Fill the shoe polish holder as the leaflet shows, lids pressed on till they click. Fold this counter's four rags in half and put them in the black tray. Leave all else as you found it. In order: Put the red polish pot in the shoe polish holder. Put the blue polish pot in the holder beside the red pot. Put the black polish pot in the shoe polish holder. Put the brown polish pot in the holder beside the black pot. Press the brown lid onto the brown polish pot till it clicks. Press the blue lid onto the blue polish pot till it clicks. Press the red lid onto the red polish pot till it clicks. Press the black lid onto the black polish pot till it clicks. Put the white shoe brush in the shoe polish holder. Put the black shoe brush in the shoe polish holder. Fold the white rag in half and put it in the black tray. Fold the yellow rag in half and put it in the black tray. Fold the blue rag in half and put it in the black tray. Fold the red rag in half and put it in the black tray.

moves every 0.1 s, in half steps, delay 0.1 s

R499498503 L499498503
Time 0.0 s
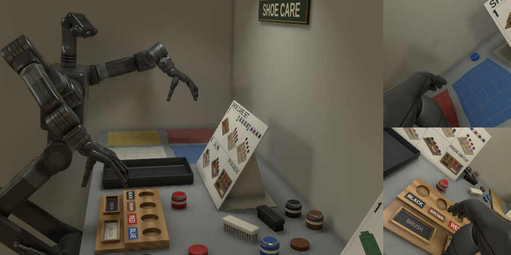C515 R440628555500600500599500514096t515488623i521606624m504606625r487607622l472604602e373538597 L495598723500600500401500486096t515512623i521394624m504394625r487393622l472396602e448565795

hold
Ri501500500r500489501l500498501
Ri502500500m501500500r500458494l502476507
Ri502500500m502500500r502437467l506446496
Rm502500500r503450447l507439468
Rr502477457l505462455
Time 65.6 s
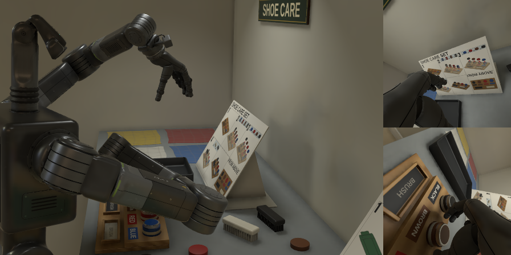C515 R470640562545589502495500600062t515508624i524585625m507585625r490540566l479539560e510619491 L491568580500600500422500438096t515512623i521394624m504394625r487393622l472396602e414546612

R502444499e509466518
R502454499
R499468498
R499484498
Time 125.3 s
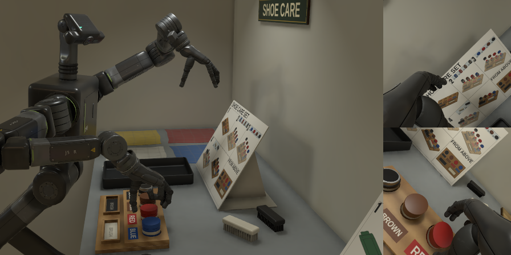C515 R474639540500600500592500539070t515504624i524589625m507589625r490540566l478539560e381587497 L511568633500600500400500503096t515512623i521394624m504394625r487393622l472396602e473547707

R501458459e486510503
R502480434500504500500e480512506
R503496418500506500500e476510506
R502498413500506500500e480506506
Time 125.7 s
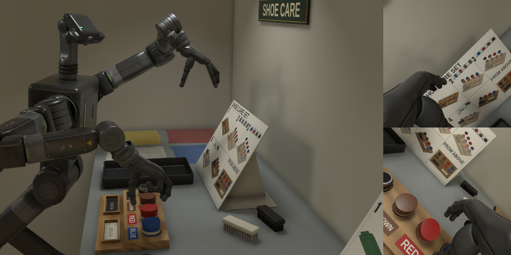C515 R474632532500600500592500538070t515504624i524589625m507589625r490540566l478539560e379588498 L511568633500600500400500503096t515512623i521394624m504394625r487393622l472396602e473547707

R502500413500506500500e487504505
R502500411e492504502
R502500411498506501500e496502502
R502500413e502502499
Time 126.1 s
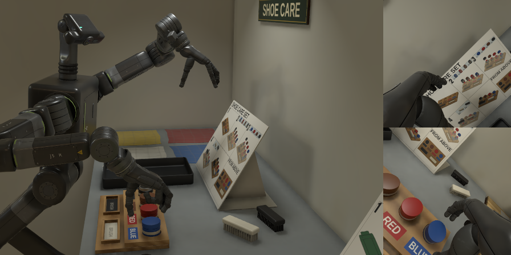C515 R475632515500600501594500534070t515504624i524589625m507589625r490540566l478539560e376589499 L510568633500600500400500503096t515512623i521394624m504394625r487393622l472396602e473547707

R502510416498506501500
R502518425
R501540441
R502554456
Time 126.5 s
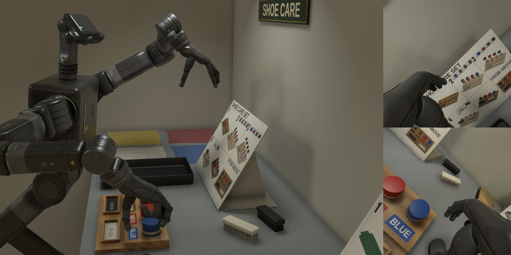C515 R475634498500600500595500531070t515504624i524589625m507589625r490540566l478539560e377589499 L510568633500600500400500503096t515512623i521394624m504394625r487393622l472396602e473547707

R501550470
R499534480
hold
R500504500
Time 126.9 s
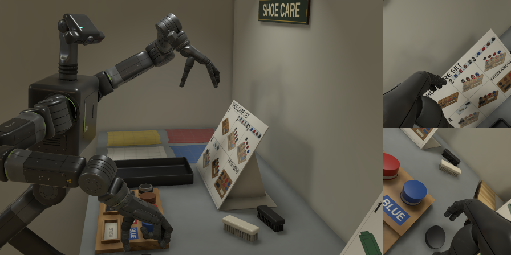C515 R475643491500600500595500531070t515504624i524589625m507589625r490540566l478539560e378589498 L511568633500600500400500503096t515512623i521394624m504394625r487393622l472396602e473547707

hold
R499498503
hold
R498498501
R499502503
R499506503
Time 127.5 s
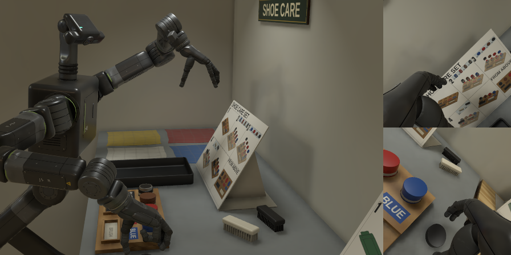C515 R475644491500600500595500531070t515504624i524589625m507589625r490540566l478539560e378589498 L511568633500600500400500503096t515512623i521394624m504394625r487393622l472396602e473547708

R499512503
R499516503
R499520503
R499520503
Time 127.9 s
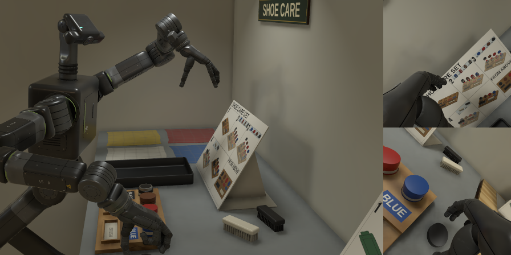C515 R475647491500600500595500531070t515504624i524589625m507589625r490540566l478539560e378588498 L511568633500600500400500503096t515512623i521394624m504394625r487393622l472396602e473547707

R501520502
R499516503
R499510503
R499504503
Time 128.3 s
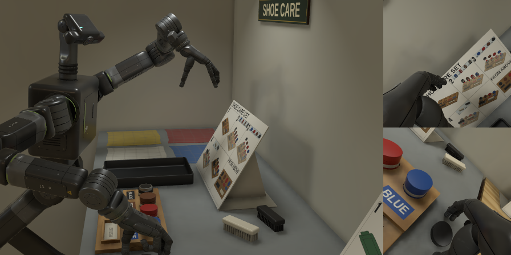C515 R475651491500600500595500531070t515504624i524589625m507589625r490540566l478539560e379588498 L511568633500600500400500503096t515512623i521394624m504394625r487393622l472396602e473547707

hold
hold
hold
Rt500505500i500493500m499495500
hold
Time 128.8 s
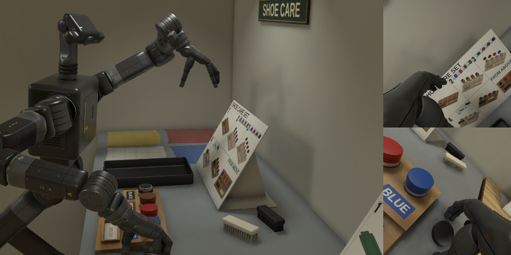C515 R475652491500600500595500531070t515504624i524589625m507589625r490540566l478539560e379588498 L511568633500600500400500503096t515512623i521394624m504394625r487393622l472396602e473547707

Rt500505500i500494500m500495500
Rt500505500i500494500m500495500
Ri500495500m500495500
Rt500504500i500495500m500495500
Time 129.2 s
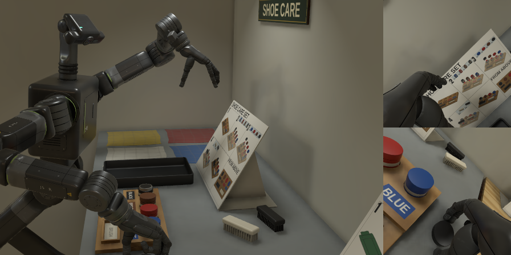C515 R475652491500600500595500531055t515511624i524580625m506582625r490540566l478539560e379588498 L511568633500600500400500503096t515512623i521394624m504394625r487393622l472396602e473547707

Rt500504500i500495500m500495500
Rt500504500i500495500m500495500
Rt500504500i500496500m500495500
Rt500499500i500501500m500496500
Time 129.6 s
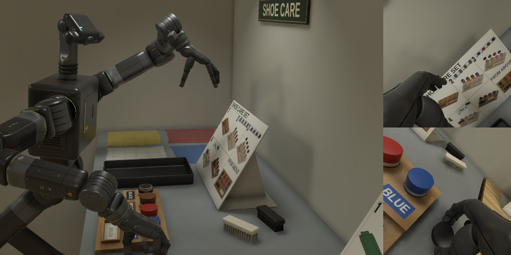C515 R475652491500600500595500531046t515514624i524575625m506576625r490540566l478539560e379588498 L511568633500600500400500503096t515512623i521394624m504394625r487393622l472396602e473547707

Rt500506500i499498500m500498500
Rt501521497i499491499m500492498r500501498l501501498
Rt503535491i498484497m500486495r500500497
Rt503537489i498482496m500483494r500500497l501501497
Rt503538488i498480495m499480493r500500497
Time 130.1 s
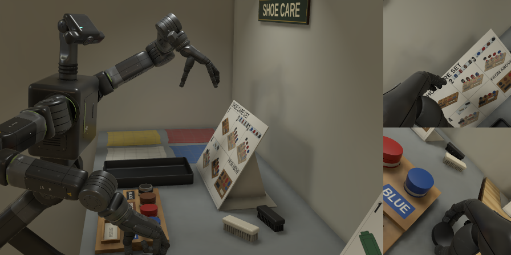C515 R475652491500600500595500531043t515516624i524574625m506575625r490540565l479539558e379588498 L511568633500600500400500503096t515512623i521394624m504394625r487393622l472396602e473547707

Rr500500497l501500498
Rr500500497l500500498
Rr500500497l500500498
hold
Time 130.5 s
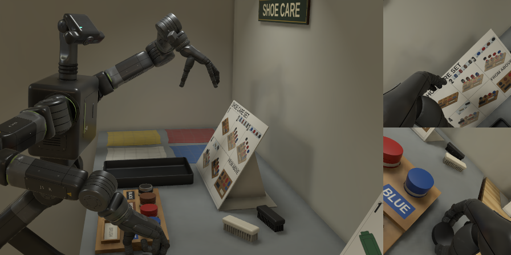C515 R475652491500600500595500531041t515517625i524573625m505574625r490540561l479540555e379588498 L510567633500600500400500503096t515512623i521394624m504394625r487393622l472396602e473547707

Rr500501497l500501498
R501486502
R501470502e496506500
R501442502r500501498l500501498e494508501
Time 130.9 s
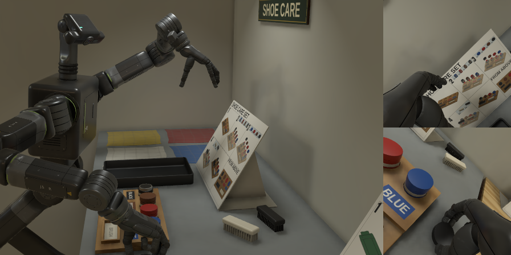C515 R475650491500600500595500531041t515517625i524573625m505574625r490541558l478541553e379588498 L511568633500600500400500503096t515512623i521394624m504394625r487393622l472396602e473547707

R503420505
R507414521500496500500
R508426541500490500500r500502499
R512446566500482500500
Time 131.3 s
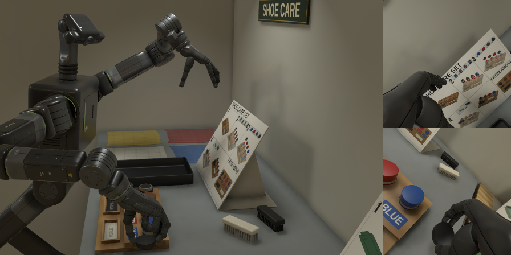C515 R476637493500600500595500533041t515517625i524573625m505574625r490542556l478542551e378589498 L510567633500600500400500503096t515512623i521394624m504394625r487393622l472396602e473547707

R513464586500478500500
R513476599500474500500
R509480601500472500500
R500488601500470500500
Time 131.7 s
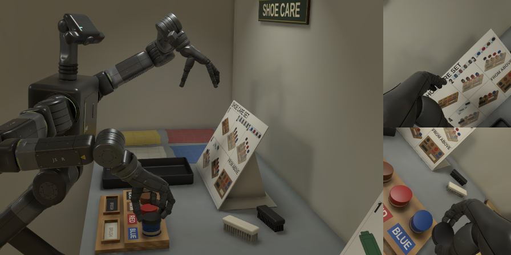C515 R479630509500600499589500547041t515517625i524573625m505574625r490543556l478542551e381588497 L511568633500600500400500503096t515512623i521394624m504394625r487393622l472396602e473547707

R490494602503470501500e515500494
R483498603503470501500e513502495
R483500603502468499500e519500497
R483502601500468500500e523494497
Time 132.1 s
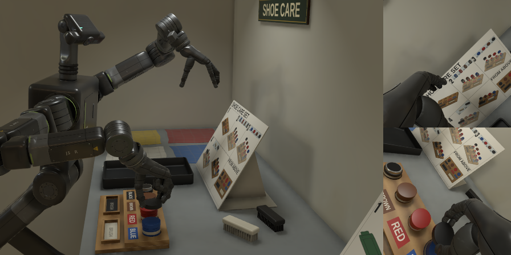C515 R477629529500600500577500563041t515517625i524573625m505574625r490543556l478542551e384587497 L511568633500600500400500503096t515512623i521394624m504394625r487393622l472396602e473547707

R483502601500468500500e528492497
R483500603500470500500e537490497
R483500603500470500500e543490496
R481500602500468500500
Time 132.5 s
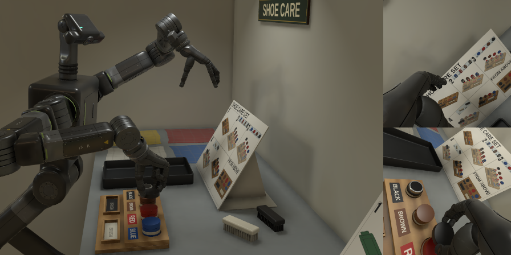C515 R474630548500600500562500578041t515517625i524573625m505574625r490543556l478542551e390586496 L511567633500600500400500503096t515512623i521394624m504394625r487393622l472396602e473547707

R481500602501468502500
R483500601503468501500
R483502601502470499500
R480514592502476499500
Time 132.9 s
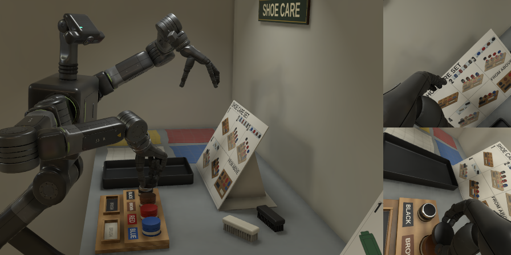C515 R471630568500600500544500590041t515517625i524573625m505574625r490543556l478542551e402583496 L511568633500600500400500503096t515512623i521394624m504394625r487393622l472396602e473547707

R480524578500482500500
R482528557
R485524537e528494506
R492514515
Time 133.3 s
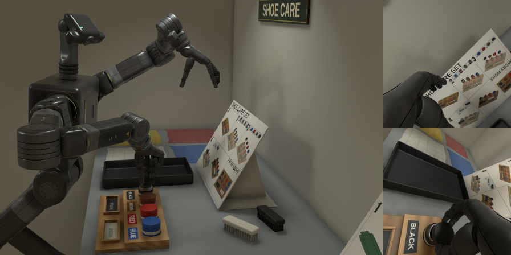C515 R468635582500600500534500594041t515517625i524573625m505574625r490543556l478542551e414582497 L511568633500600500400500503096t515512623i521394624m504394625r487393622l472396602e473547707

R497504506
hold
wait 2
R498498501
R498500501
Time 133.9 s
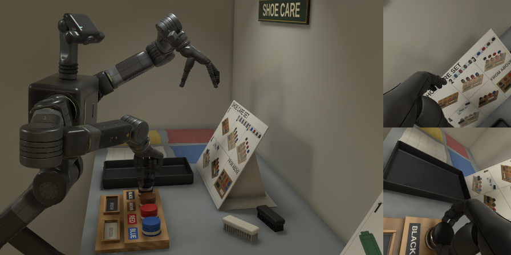C515 R467637583500600500535500594041t515517625i524573625m505574625r490543556l478542551e416581497 L511568633500600500400500503096t515512623i521394624m504394625r487393622l472396602e473547707

R497504499
R498508501
R498510501
R499510503
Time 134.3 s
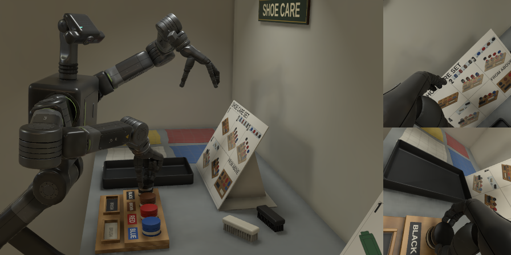C515 R467638582500600500534500594041t515517625i524573625m505574625r490543556l478542551e415582497 L511568633500600500400500503096t515512623i521394624m504394625r487393622l472396602e473547707

R498510501
R498510501
R498510501
R498514501
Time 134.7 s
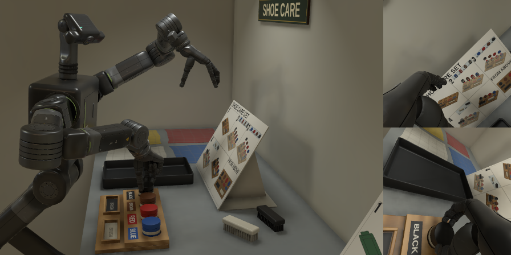C515 R467640582500600500535500594041t515517624i524573625m505574625r490543556l478542551e415582497 L511568633500600500400500503096t515512623i521394624m504394625r487393622l472396602e473547707

R498518501
R498520501
R498520501
hold
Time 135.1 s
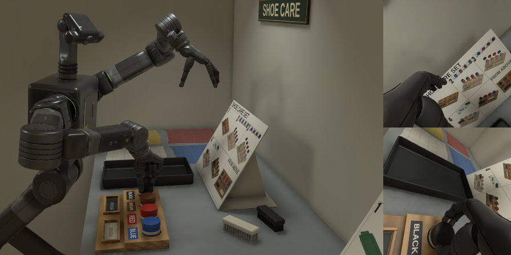C515 R467641583501600500535499594041t515516624i524573625m505574625r490543556l478542551e416582497 L510567633500600500400500503096t515512623i521394624m504394625r487393622l472396602e473547707

R497520499
R497518499m500482495
hold
hold
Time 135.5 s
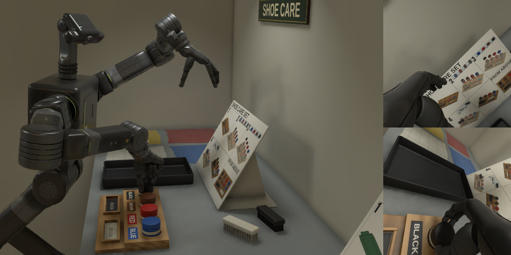C515 R467641583501600501535499594041t515516624i524572625m505573624r490543556l478542551e416582497 L510568633500600500400500503096t515512623i521394624m504394625r487393622l472396602e473547707

R497514499
R496510500
R496506500
R496500500
R497494499
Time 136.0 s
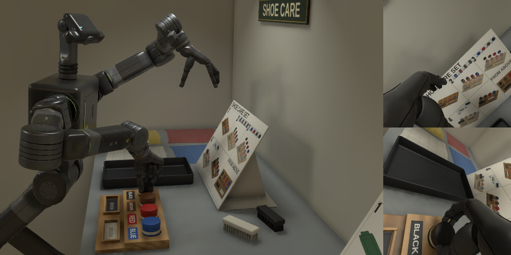C515 R467641583500600500535500594041t514517624i524573625m506574625r490543556l478542551e416582497 L511568633500600500400500503096t515512623i521394624m504394625r487393622l472396602e473547707

R498490501
R498490501
R497490504t503531492i498485497m500484495r499500500
Rt503527493i498487497m500486495
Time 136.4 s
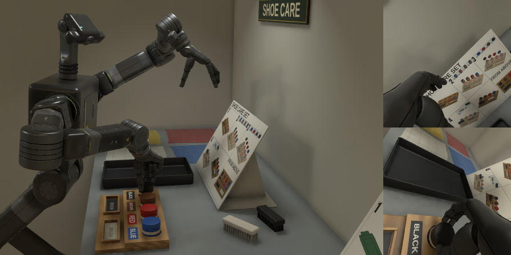C515 R467640582500600500535500594041t514517624i524572625m505574626r490543556l478542551e415582497 L511568633500600500400500503096t515512623i521394624m504394625r487393622l472396602e473547707

hold
hold
hold
R498500501
R498502501
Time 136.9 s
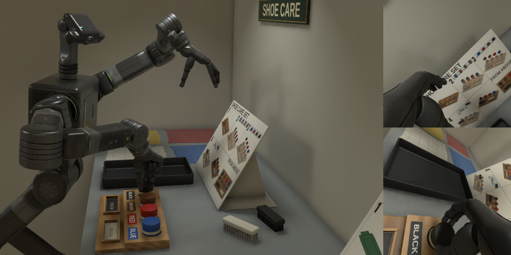C515 R467639583500600500535500594042t515516624i524573625m505574625r490543556l478542551e415582497 L511568633500600500400500503096t515512623i521394624m504394625r487393622l472396602e473547707

R498506501
hold
R498502501
hold
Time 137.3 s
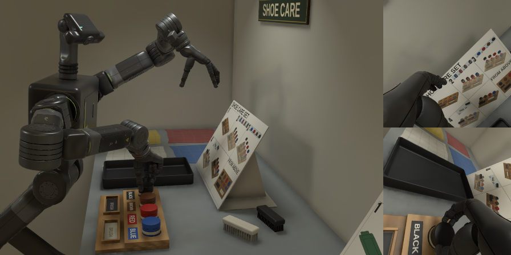C515 R467640582500600500535500594042t515516624i524573625m505574625r490543556l478542551e415582497 L511568633500600500400500503096t515512623i521394624m504394625r487393622l472396602e473547707

hold
R499500503
Rt501521496i498490498m500490497
Rt500507499i499497499m500496499
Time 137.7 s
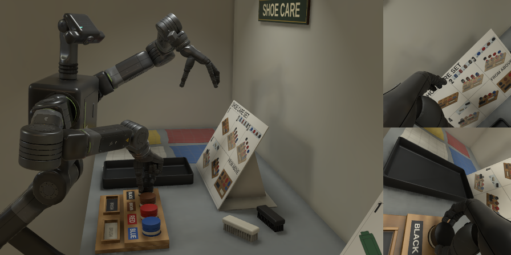C515 R467640582500600500535500594042t515516624i524573625m505574625r490543556l478542551e415582497 L511568633500600500400500503096t515512623i521394624m504394625r487393622l472396602e473547707

Rt500499500i500501500m500501500
Ri501501500m500501500
Rt500499500i500502500m500502500
Rt500499500i500502500m500503500
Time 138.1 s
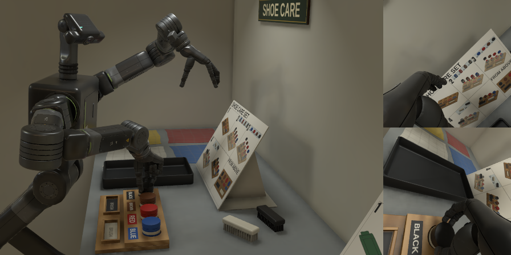C515 R467640582500600500535500594046t515513624i524574625m505575625r490543556l478542551e416582497 L511568633500600500400500503096t515512623i521394624m504394625r487393622l472396602e473547707

Rt500496500i500506500m500506500r500499501l500499501
Rt501492500i500511500m500510500r500499502
Rt500491500i500513500m501511500r500498506l501498505
Rt500494500r500499504l501499503
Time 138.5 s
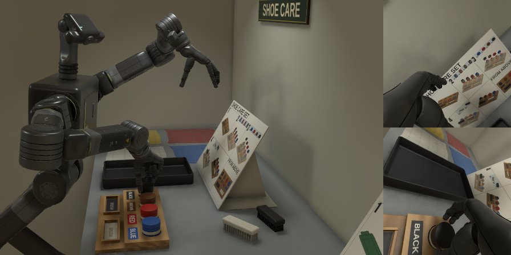C515 R467641583500600500535500594064t515506624i524585625m506586626r490542558l478540553e416582497 L511568633500600500400500503096t515512623i521394624m504394625r487393622l472396602e473547707

Rr500499507l501498504
Rl501499503
Rr500499504
Rt500501500r500500502l501500502
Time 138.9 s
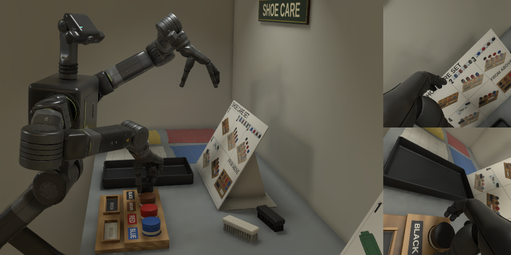C515 R467641583500600500535500594070t515504624i524589625m506589625r490540565l479539557e416582497 L511568633500600500400500503096t515512623i521394624m504394625r487393622l472396602e473547707

hold
Rl500500501
Rl500501501
hold
R498492501
R498480501
R501462497t500506500i499494500m500495500
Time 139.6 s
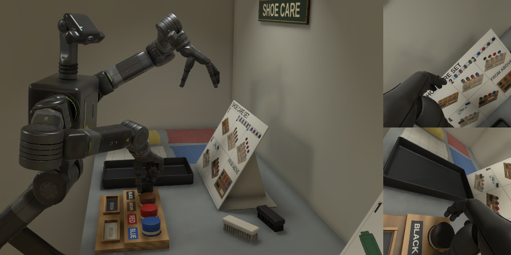C515 R467640582500600500535500594070t515504624i524589625m506589625r490540566l479539559e416582497 L511568633500600500400500503096t515512623i521394624m504394625r487393622l472396602e473547707

R509446491500502500500
R527448475500504500500i500494500m500495500
R549468452500510500500t500501500i500499500m500499500
R564486436500512500500t501509500i500495500m500495499r500500499l500500499
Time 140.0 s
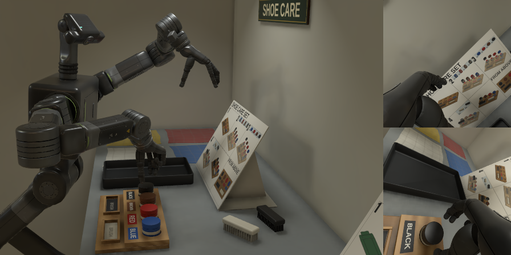C515 R470631579500600500536500593059t515510624i524583625m506584626r490540566l479539559e414581497 L511568633500600500400500503096t515512623i521394624m504394625r487393622l472396602e473547707

R572494429500514500500t500502500i500498500m500498500r500499500l500499500
R572494429500514500500t500506500i500496500m500496500r500500499
R572494429499514498500t500498500i500501500m500500501r500500501l500500501
R570494430497512499500
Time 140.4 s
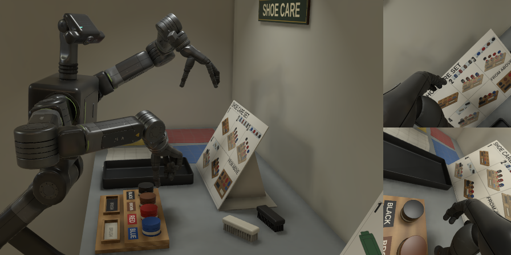C515 R484630565500600501545499589050t515515624i524580625m506581625r490540566l478539559e413581497 L511568633500600500400500503096t515512623i521394624m504394625r487393622l472396602e473547707

R570494430497512499500m500501500e522492504
R570494430500514500500e523490506
R570494430500514500500l501500500e526490507
R573496436500516500500
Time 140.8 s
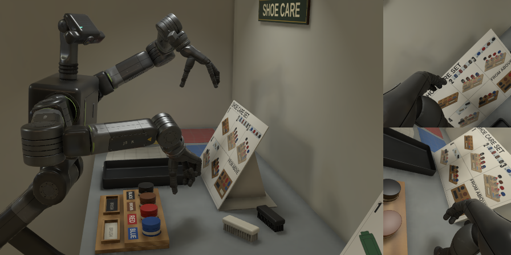C515 R498629551500600501552499585053t515513624i524581625m506581626r490540566l478539560e417580498 L511568633500600500400500503096t515512623i521394624m504394625r487393622l472396602e473547707

R580502445497516499500
R585506451499518498500
R588508457499518498500
R588508457499518498500
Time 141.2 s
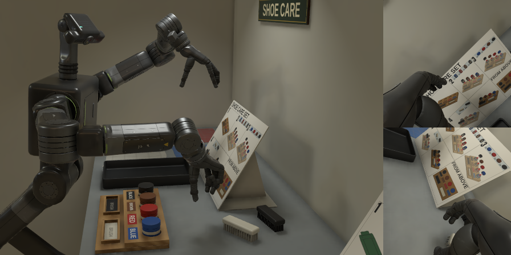C515 R514630540499600501561500579054t515513624i524581625m506581626r490540567l479539560e426579500 L511568633500600500400500503096t515512623i521394624m504394625r487393622l472396602e473547707

R590508456497518499500e568496532
R583514460499516498500e565498534
R575522466499514498500
R553530477499510498500
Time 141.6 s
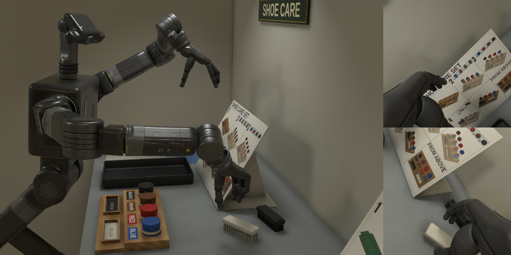C515 R531633531500600501570500571054t515513624i524581625m506581626r490540567l479539560e438579506 L511568633500600500400500503096t515512623i521394624m504394625r487393622l472396602e473547707

R532532488
R513522495
R504510500
hold
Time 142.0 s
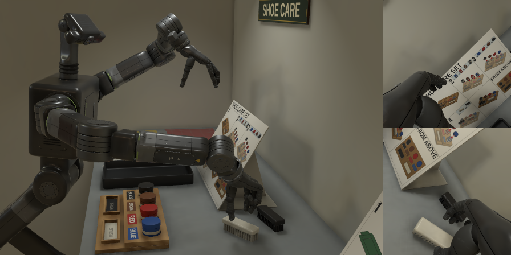C515 R537639528500600501572500569054t515513624i524581625m506581626r490540567l479539560e445582510 L511568633500600500400500503096t515512623i521394624m504394625r487393622l472396602e472547707

hold
hold
R496502502
R496506502
R496516502
